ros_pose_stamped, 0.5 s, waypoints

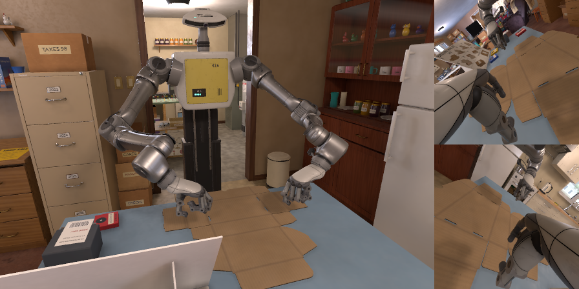R 672 -174 72, 2 10 -99, 17 98 11, 29, tips 15 20 122, 17 82 123, 7 47 80, -11 43 71. L 701 175 70, 2 -10 -99, -17 98 -10, 28, tips 15 -20 122, 17 -82 123, 6 -47 80, -11 -43 71. Base. Camera 1384 -277 542, -92 24 -31, 25 97 -2
right_pose: {position: {x: 0.6724, y: -0.1736, z: 0.0720}, orientation: {x: 0.087, y: 0.995, z: 0.053, w: 0.006}}
right_gripper: {position: 0.0289}
right_thumb: {thumb_x: 0.0146, thumb_y: 0.0196, thumb_z: 0.1222}
right_index: {index_x: 0.0165, index_y: 0.0822, index_z: 0.1231}
right_middle: {middle_x: 0.0070, middle_y: 0.0472, middle_z: 0.0800}
right_ring: {ring_x: -0.0108, ring_y: 0.0435, ring_z: 0.0714}
left_pose: {position: {x: 0.7015, y: 0.1749, z: 0.0702}, orientation: {x: -0.085, y: 0.995, z: -0.052, w: 0.005}}
left_gripper: {position: 0.0284}
left_thumb: {thumb_x: 0.0147, thumb_y: -0.0199, thumb_z: 0.1218}
left_index: {index_x: 0.0166, index_y: -0.0818, index_z: 0.1232}
left_middle: {middle_x: 0.0064, middle_y: -0.0471, middle_z: 0.0805}
left_ring: {ring_x: -0.0106, ring_y: -0.0435, ring_z: 0.0715}
base: {forward: 0.0000, left: 0.0000, turn_left: 0.000}

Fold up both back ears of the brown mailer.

right_pose: {position: {x: 0.6678, y: -0.1723, z: 0.0148}, orientation: {x: 0.087, y: 0.995, z: 0.053, w: 0.006}}
right_gripper: {position: 0.0291}
right_thumb: {thumb_x: 0.0143, thumb_y: 0.0194, thumb_z: 0.1218}
right_index: {index_x: 0.0165, index_y: 0.0823, index_z: 0.1231}
right_middle: {middle_x: 0.0065, middle_y: 0.0472, middle_z: 0.0801}
right_ring: {ring_x: -0.0108, ring_y: 0.0435, ring_z: 0.0710}
left_pose: {position: {x: 0.6974, y: 0.1670, z: 0.0136}, orientation: {x: -0.086, y: 0.995, z: -0.050, w: 0.004}}
left_gripper: {position: 0.0286}
left_thumb: {thumb_x: 0.0144, thumb_y: -0.0198, thumb_z: 0.1218}
left_index: {index_x: 0.0165, index_y: -0.0822, index_z: 0.1228}
left_middle: {middle_x: 0.0069, middle_y: -0.0470, middle_z: 0.0805}
left_ring: {ring_x: -0.0106, ring_y: -0.0434, ring_z: 0.0706}
base: {forward: 0.0001, left: 0.0006, turn_left: 0.000}
